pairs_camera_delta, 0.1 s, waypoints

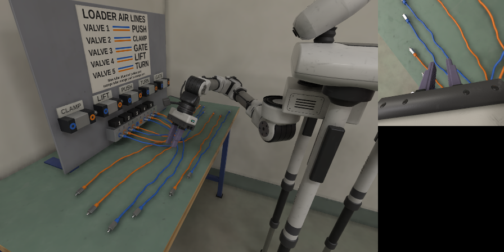R -65 61 734, -40 91 9, -64 -35 69, 22. Base. Camera 503, 2 -90 -44

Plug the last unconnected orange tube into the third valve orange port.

position x=+9 y=+47 z=-60 rotation rx=-0.2 ry=-12.1 rz=-5.9 | base forward=+0 left=+0 turn_left=+0.0
